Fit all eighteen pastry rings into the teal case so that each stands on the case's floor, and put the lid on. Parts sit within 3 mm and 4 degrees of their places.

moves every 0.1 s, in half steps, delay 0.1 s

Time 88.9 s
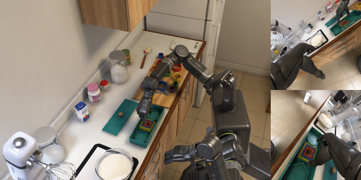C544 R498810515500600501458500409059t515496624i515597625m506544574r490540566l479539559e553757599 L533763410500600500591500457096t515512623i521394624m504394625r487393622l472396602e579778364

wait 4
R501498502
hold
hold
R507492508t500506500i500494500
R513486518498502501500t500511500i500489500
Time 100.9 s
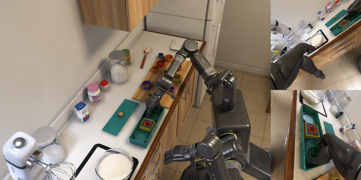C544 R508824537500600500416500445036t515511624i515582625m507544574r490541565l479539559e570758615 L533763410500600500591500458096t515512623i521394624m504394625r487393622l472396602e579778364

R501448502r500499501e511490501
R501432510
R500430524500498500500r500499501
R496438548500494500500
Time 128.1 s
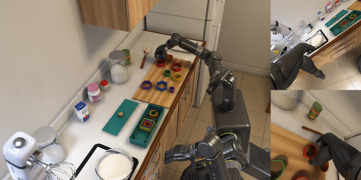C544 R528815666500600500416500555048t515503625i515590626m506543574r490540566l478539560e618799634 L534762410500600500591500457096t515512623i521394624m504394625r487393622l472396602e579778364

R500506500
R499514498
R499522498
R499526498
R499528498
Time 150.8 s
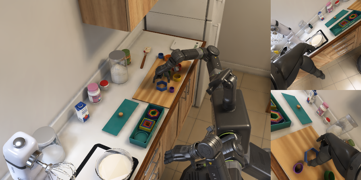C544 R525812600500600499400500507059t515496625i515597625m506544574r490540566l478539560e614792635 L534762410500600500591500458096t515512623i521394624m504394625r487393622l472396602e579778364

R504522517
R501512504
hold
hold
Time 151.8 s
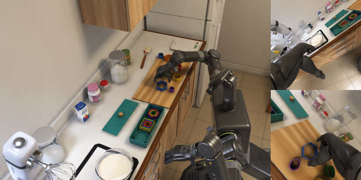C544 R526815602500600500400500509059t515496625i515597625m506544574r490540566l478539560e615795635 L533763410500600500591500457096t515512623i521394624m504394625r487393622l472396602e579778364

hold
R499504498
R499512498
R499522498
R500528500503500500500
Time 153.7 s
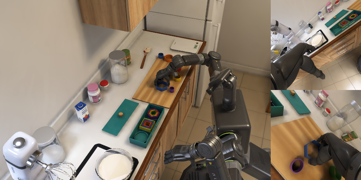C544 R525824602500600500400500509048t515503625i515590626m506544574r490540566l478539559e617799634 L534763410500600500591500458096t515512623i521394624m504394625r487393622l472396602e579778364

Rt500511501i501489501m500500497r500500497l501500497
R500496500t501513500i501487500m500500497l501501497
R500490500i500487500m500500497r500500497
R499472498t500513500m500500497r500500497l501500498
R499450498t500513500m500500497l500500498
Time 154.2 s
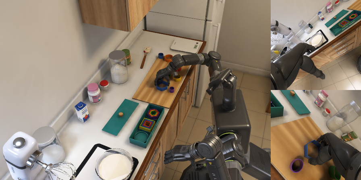C544 R526821602500600500400500509047t515504625i515588626m506544570r490540562l479540556e616797634 L534763410500600500591500458096t515512623i521394624m504394625r487393622l472396602e579778364

R498434491500498500500m500500497r500500497l500500498
R495432478500494500500
R487444454500486500500m500500497r500501497l500501498
R479464423500476500500e464426494
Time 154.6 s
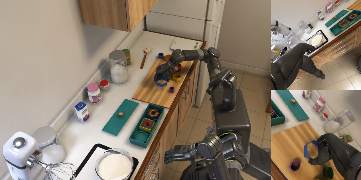C544 R524809597500600500400500504047t515504625i515588626m506544566r490540559l479540554e612787634 L534762410500600500591500458096t515512623i521394624m504394625r487393622l472396602e579778364

R472484400500468500500m500500497l500501498e453422488
R469496387500464500500m500501498r500501498l500501498e445420482
R468500383500464500500e439418476
R467500381497462500500e430424468
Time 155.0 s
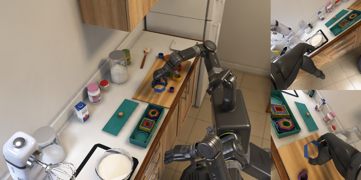C544 R518807575500600501402500481047t515504625i515588626m506545563r490541556l478541551e601770631 L533763410500600500591500458096t515512623i521394624m504394625r487393622l472396602e579778364

R467500381497462500500m500500499r499502499e424428460
R468500383498462501500e421438454
R470504386498464501500e420450450
R471512393497466500500e422462449
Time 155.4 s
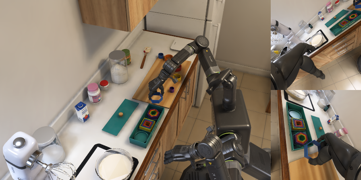C544 R512807551500600501410501455047t515504625i515588626m506545563r490543556l478542551e584756621 L533763410500600500591500458096t515512623i521394624m504394625r487393622l472396602e579778364

R475520413497472500500e431478456
R483526441498482501500e451492471
R491526471498490501500
R498518491
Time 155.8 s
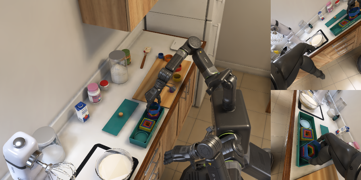C544 R508812537501600501418501443047t515504625i515588626m506545563r490543556l478542551e573754614 L533763410500600500591500458096t515512623i521394624m504394625r487393622l472396602e579778364

R501508502
R503502503498500501500
hold
hold
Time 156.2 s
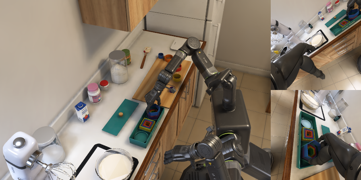C544 R508814537500600500418500442047t515504625i515588626m506545563r490543556l478542551e573754614 L533763410500600500591500457096t515512623i521394624m504394625r487393622l472396602e579778364

hold
hold
hold
R503498503
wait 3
R501500502
R500504503
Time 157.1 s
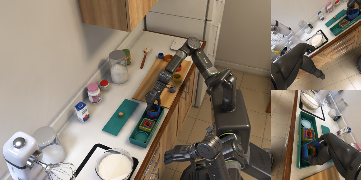C544 R508814537500600500418500442047t515504625i515588626m506545563r490543556l478542551e573754614 L533763410500600500591500458096t515512623i521394624m504394625r487393622l472396602e579778364

R500508503
R500510503
R501510502
R501510502
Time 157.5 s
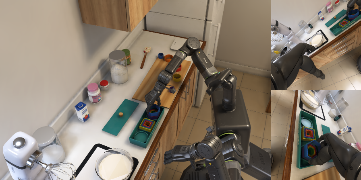C544 R508815537500600500418500442047t515504625i515588626m506545563r490543556l478542551e573755614 L533763410500600500591500458096t515512623i521394624m504394625r487393622l472396602e579778364

R501512502
R501512502
R501510502
R501510502
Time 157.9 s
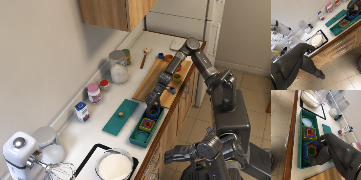C544 R508818537500600500418500442047t515504625i515588626m506545563r490543556l478542551e572755614 L533763410500600500591500458096t515512623i521394624m504394625r487393622l472396602e579778364

R503510500
R503510500
R500510500
R500512500
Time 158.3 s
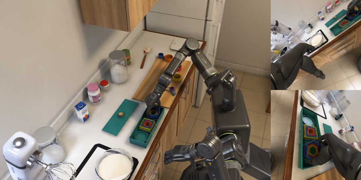C544 R508821537500600500418500442047t515504625i515588626m506545563r490543556l478542551e571756614 L533763410500600500591500458096t515512623i521394624m504394625r487393622l472396602e579778364

R501512502
R503510503
R500510503
R501510502
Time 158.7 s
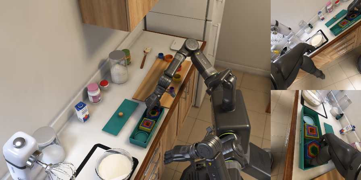C544 R508823537500600500418501442047t515504625i515588626m506545563r490543556l478542551e571756614 L533763410500600500591500457096t515512623i521394624m504394625r487393622l472396602e579778364

R501508502
hold
hold
hold
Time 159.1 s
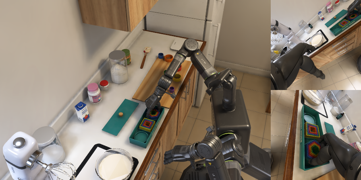C544 R508825537500600500418500442048t515504625i515589626m506545563r490543556l478542551e570757614 L533763410500600500591500458096t515512623i521394624m504394625r487393622l472396602e579778364

Rt500507500i501493500
Rt500501500i500499500
Rt500499500i500501500
Rt500498500i500501500
Rt500498500i500502500
Rt500498500i500503500
Rt500497500i500503500
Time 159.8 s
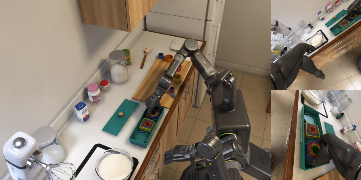C544 R508824537500600500418500442053t515501625i515593626m506545563r490543556l478542551e570757614 L533763410500600500591500458096t515512623i521394624m504394625r487393622l472396602e579778364

Rt500497500i500504500m500499504r500499502l500499502
Rt500497500m500498507r500498506l500499503
Ri500503500m500498508r500499505l501497504
R501496502m500500506r500499503l501499505
R501492502t500499500m500501505r500500502
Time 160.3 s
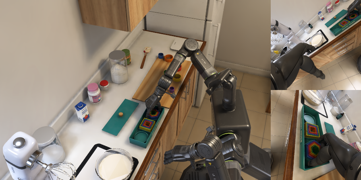C544 R508824537500600500418500442057t515498625i515596626m506542570r490541561l478539555e570757614 L533763410500600500591500458096t515512623i521394624m504394625r487393622l472396602e579778364

R501476502r500500502l500500503
R500452500r500500502
R500432500r500500502l500500502
R501420502r500500502
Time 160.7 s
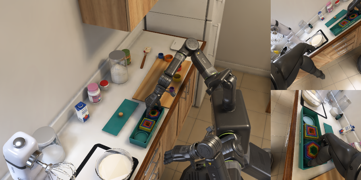C544 R508818537500600500418500442058t515497625i515597626m506544574r490541563l478539558e573754614 L533763410500600500591500458096t515512623i521394624m504394625r487393622l472396602e579778364

R503426503r500500502e516484500
R501444502e508492501
R501468502r500499501l501500500
R501486502r500499501
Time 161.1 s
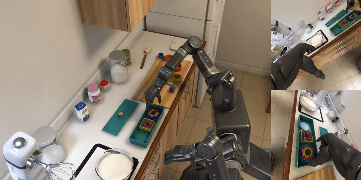C544 R508805537500600500418500442058t515497625i515597626m506544574r490541565l478539560e575752614 L533763410500600500591500457096t515512623i521394624m504394625r487393622l472396602e579778364

hold
R498498501
hold
hold
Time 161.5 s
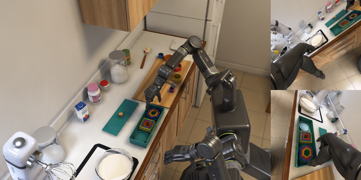C544 R508804537500600500418500442058t515497625i515597626m506544574r490540566l479539559e575751614 L533763410500600500591500458096t515512623i521394624m504394625r487393622l472396602e579778364

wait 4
R503498503
R502498506501502502500
R502496511
R500494518503502503500
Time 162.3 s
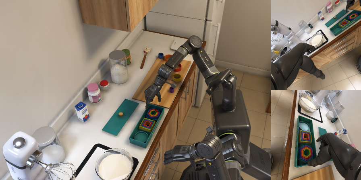C544 R508804538500600501418500443058t515497625i515597626m506544574r490540566l479539559e576751614 L533763410500600500591500457096t515512623i521394624m504394625r487393622l472396602e579778364

R501492526504504502500e518490503
R500490534507506502500e524484503
R503486540507508502500e528486505
R503484547508508503500e533488508
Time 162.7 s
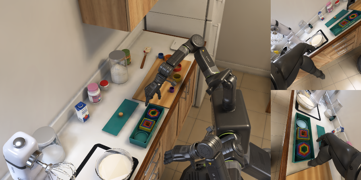C544 R508802544498600505416501446058t515497625i515597626m506544574r490540566l479539559e580749615 L533763410500600500591500457096t515512623i521394624m504394625r487393622l472396602e579778364

R506482553508508503500e538488507
R505480559510510505500e543486508
R509480563510512505500e548488509
R513478568508512503500e550490510
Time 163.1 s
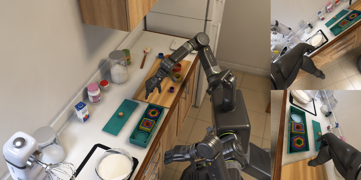C544 R509798556496599511412501453058t515497625i515597626m506544574r490540566l479539559e589747617 L533763410500600500591500458096t515512623i521394624m504394625r487393622l472396602e579778364

R517476572508514503500e556492510
R520476575507514502500e559496510
R525476576507514502500e559500510
R530478577507514502500e563504512
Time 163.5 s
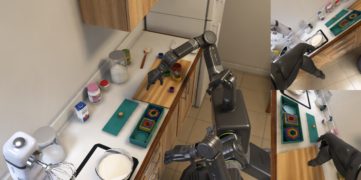C544 R514793573495599516407502463058t515497625i515597626m506544574r490540566l479539559e601747619 L533763410500600500591500457096t515512623i521394624m504394625r487393622l472396602e579778364

R534480576506514500500e563508512
R538484575503514500500e563514512
R539486570500512500500e563520512
R540490566498510501500e560526512
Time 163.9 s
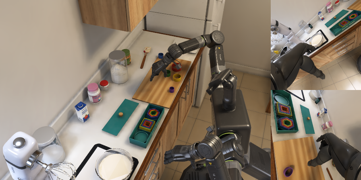C544 R520790586496598518405501470058t515497625i515597626m506544574r490540566l479539559e614750622 L533763410500600500591500457096t515512623i521394624m504394625r487393622l472396602e579778364

R542494561497510500500e557530511
R543498556496508498500e553534513
R542504549495506497500e547538512
R539508543493502498500e542542512
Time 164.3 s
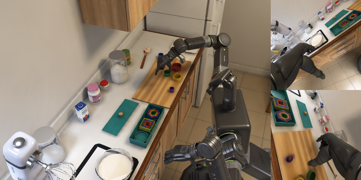C544 R530790599497599514403500476058t515497625i515597626m506544574r490540566l479539559e625758625 L534763410500600500591500457096t515512623i521394624m504394625r487393622l472396602e579778364

R537512534493500498500e539546511
R533516527490498498500
R528520518490496498500
R525520510490494498500e518548511
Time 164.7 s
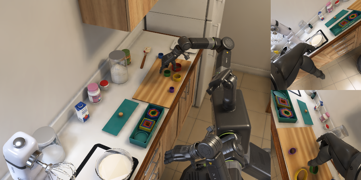C544 R537794604497600507403499474058t515497625i515597626m506544574r490540566l479539559e632768628 L534762410500600500591500457096t515512623i521394624m504394625r487393622l472396602e579778364

R522520505492490497500e509552513
R517518498493488498500e500550513
R512518495493486498500e496546511
R509518489493484498500e491544511
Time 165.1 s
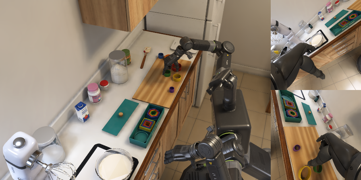C544 R541798603498600501406498465058t515497625i515597626m506544574r490540566l479539559e633778630 L534763410500600500591500458096t515512623i521394624m504394625r487393622l472396602e579778364

R507516486495484497500e488540510
R504514483496482498500e482538510
R503512482496482498500e481532508
R502508480497482500500e482528507
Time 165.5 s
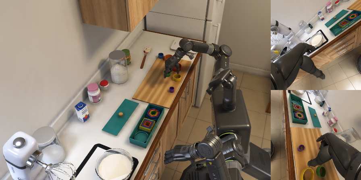C544 R542801600499600498411498455058t515497625i515597626m506544574r490540566l479539559e630786632 L534762410500600500591500457096t515512623i521394624m504394625r487393622l472396602e579778364

R502508480499482498500e480524507
R500506482500482500500e478518505
R498504483502484499500e480518507
R498504483502486499500e481514506
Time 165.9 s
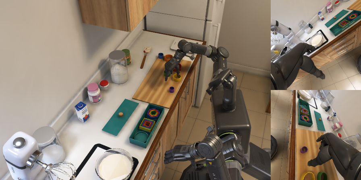C544 R542802596499600497417498445058t515497625i515597626m506544574r490540566l479539559e626790633 L534762410500600500591500457096t515512623i521394624m504394625r487393622l472396602e579778364

R498502483502486499500e483508504
R500500484502486499500e485506505
R500500487502488499500e485506505
R499500490503490500500e484504503
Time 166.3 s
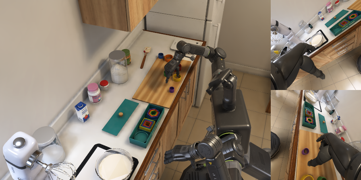C544 R542803593500600499423499436058t515497625i515597626m506544574r490540566l479539559e623791634 L534763410500600500591500458096t515512623i521394624m504394625r487393622l472396602e579778364

R499500493503492500500e490504503
R499498493500492500500
R500498494500494500500
R499500496
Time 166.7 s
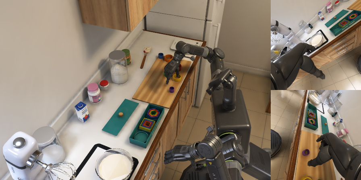C544 R542803591500600500426500432058t515497625i515597626m506544574r490540566l479539559e621792634 L534763410500600500591500457096t515512623i521394624m504394625r487393622l472396602e579778364

R499500498500498500500
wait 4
R499498498
hold
R499500498
R499500498
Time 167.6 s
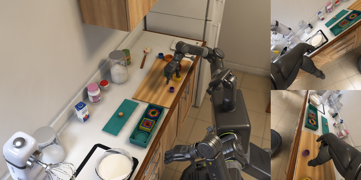C544 R542803591500600500427500432058t515497625i515597626m506544574r490540566l479539559e621792634 L534763410500600500591500458096t515512623i521394624m504394625r487393622l472396602e579778364

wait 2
R498508501t500503500i500497500
R498520501t500508500i500492500
R500540500502500499500t500510500i500490500
R500556500t500510500i500490500
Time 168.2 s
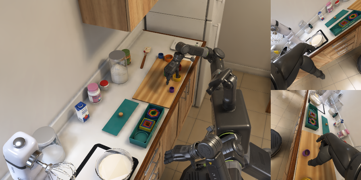C544 R542806591500600500427500432050t515502625i515591626m506544574r490540566l479539559e623792634 L534763410500600500591500458096t515512623i521394624m504394625r487393622l472396602e579778364

R498552501t500510500i500490500
R500534500t500499500i500501500
R500514500t501504500i501496500m500500499r500500499l500500499
Rt500499500i500498500m500500501r500501500l500499500
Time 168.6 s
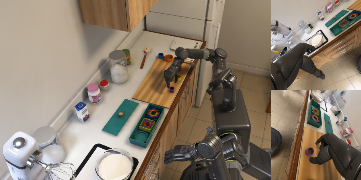C544 R542815591500600500427500432039t515509625i515584626m506544574r490540566l479539559e626792633 L534762410500600500591500458096t515512623i521394624m504394625r487393622l472396602e579778364

R497500500t500502500r500500501
Rt500503500i500497500m500500501r500500501l500500501
hold
hold
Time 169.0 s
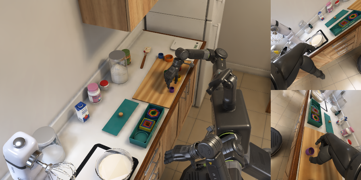C544 R542815591500600500427500432033t515513625i515579626m506544575r490540566l478539560e626792633 L534763410500600500591500457096t515512623i521394624m504394625r487393622l472396602e579778364

R500504500t500502499i500496499r500500499
R500512500i500500499
R498522501t500501500i500501500
R498528501
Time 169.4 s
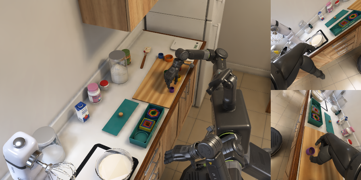C544 R542817591500600500427500432031t515515624i515578625m506544575r490540566l478539560e627792633 L534763410500600500591500457096t515512623i521394624m504394625r487393622l472396602e579778364

R500530500e510508499
R500526500
R498518501
R498512501
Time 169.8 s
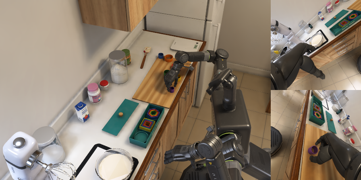C544 R542823591500600500427500432031t515515625i515579626m506544575r490540566l478539560e629793633 L534763410500600500591500458096t515512623i521394624m504394625r487393622l472396602e579778364

hold
hold
hold
Rt500506500i500494500
Rt500511500i500489500
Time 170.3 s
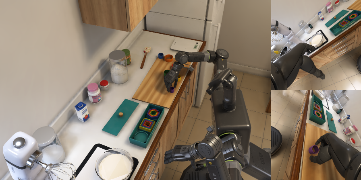C544 R542824591500600500427500432030t515516625i515578626m506544575r490540566l478539560e629793633 L534762410500600500591500458096t515512623i521394624m504394625r487393622l472396602e579778364

Rt500512500i500488500
Rt500503499i500496499
Rt500506498i501492498m500500498r500500499l500500498
Rt501512497i502487497m500500497r500500497l501500497
